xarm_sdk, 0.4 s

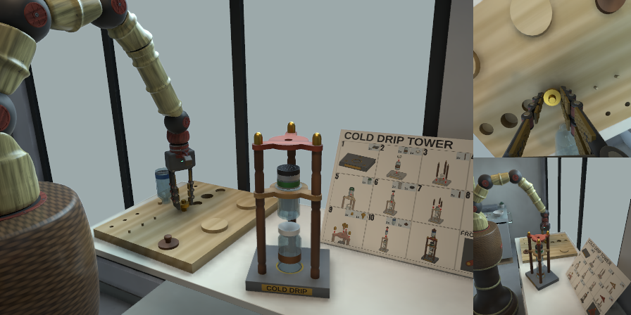R 600 157 867, 0 0 -100, -97 25 1, 36. Base. Camera -122 -916 1403, 64 71 -29, 73 -68 -4
arm.set_servo_cartesian([599.6, 157.5, 866.6, 179.7, 0.1, -104.6])
arm.set_gripper_position(233)
base.move(0.0, 0.0, 0.0)

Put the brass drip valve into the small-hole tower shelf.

arm.set_servo_cartesian([599.5, 157.4, 878.8, 179.7, 0.2, -104.6])
arm.set_gripper_position(161)
base.move(0.2, 0.0, 0.0)
